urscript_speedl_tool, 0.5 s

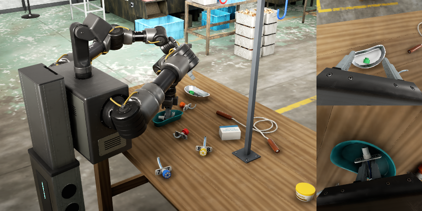R 27 929 1711, -3 100 0, 19 0 98, 13. L 160 820 1991, 58 81 5, 9 0 -100, 80. Base. Camera 1749, -1 45 89, 100 2 0

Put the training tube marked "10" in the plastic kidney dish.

speedl(in_tool([-0.001, 0.000, 0.003, 0.00, 0.00, 0.00]), a=5) # right
rq_move(191) # right
speedl(in_tool([0.007, 0.000, -0.010, 0.00, 0.00, 0.00]), a=5) # left
rq_move(0) # left
set_base([0.000, 0.000, 0.000])
